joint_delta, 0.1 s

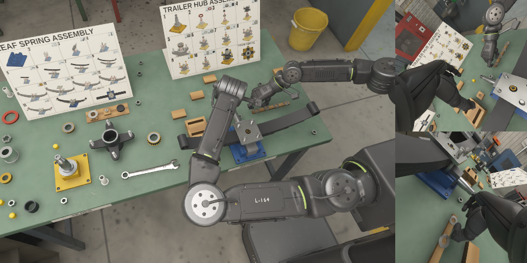R joints 78 4 -100 65 110 -41 -42, 515 141 31, 0 5 -100, 0 100 5, 19, tips 13 17 90, 14 61 92, 5 36 63, -9 34 56, -18 33 50. L joints 107 85 -95 122 90 -63 14, 452 310 233, 0 0 -100, -90 43 0, 45, tips 13 0 104, 13 -79 106, 6 -37 62, -8 -34 55, -18 -33 50. Torso joints 707. Base. Camera -19 593 988, 45 -17 -88, -30 -95 3

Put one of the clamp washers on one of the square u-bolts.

R496500500498500500495499t500500500i500500500m500500500r500500499l501500500 L500500500500500500500499t500500500i500500500m500500499r500500499l500500500 B500500500
